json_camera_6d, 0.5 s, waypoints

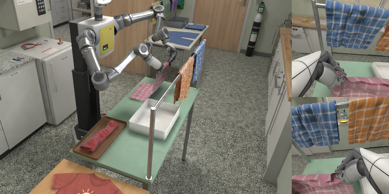R 102 -193 1820, 22 39 89, 75 52 -41, 0, tips 18 46 134, 25 56 136, 5 50 135, -12 52 131. L 184 -286 1982, -28 96 -8, -96 -28 -2, 0, tips 18 -45 134, 26 -54 136, 7 -54 137, -12 -51 131. Base. Camera 1847, 4 -86 -51
{"right": {"position": [0.102, -0.193, 1.820], "rotation": [0.630, -0.756, 0.179, 0.746, 0.523, -0.412], "gripper": 0.000, "thumb": [0.018, 0.046, 0.134], "index": [0.025, 0.056, 0.136], "middle": [0.005, 0.050, 0.135], "ring": [-0.012, 0.052, 0.131]}, "left": {"position": [0.184, -0.286, 1.982], "rotation": [0.038, -0.076, -0.996, -0.960, -0.280, -0.016], "gripper": 0.000, "thumb": [0.018, -0.045, 0.134], "index": [0.026, -0.054, 0.136], "middle": [0.007, -0.054, 0.137], "ring": [-0.012, -0.051, 0.131]}, "base": [0.000, 0.000, 0.000]}

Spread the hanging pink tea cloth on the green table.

{"right": {"position": [0.103, -0.190, 1.821], "rotation": [0.631, -0.755, 0.178, 0.745, 0.525, -0.412], "gripper": 0.000, "thumb": [0.021, 0.073, 0.120], "index": [0.021, 0.036, 0.128], "middle": [0.005, 0.043, 0.130], "ring": [-0.012, 0.052, 0.131]}, "left": {"position": [0.185, -0.284, 1.983], "rotation": [0.038, -0.075, -0.996, -0.960, -0.279, -0.016], "gripper": 0.000, "thumb": [0.021, -0.071, 0.121], "index": [0.020, -0.037, 0.128], "middle": [0.006, -0.042, 0.131], "ring": [-0.012, -0.052, 0.131]}, "base": [0.000, 0.000, 0.000]}
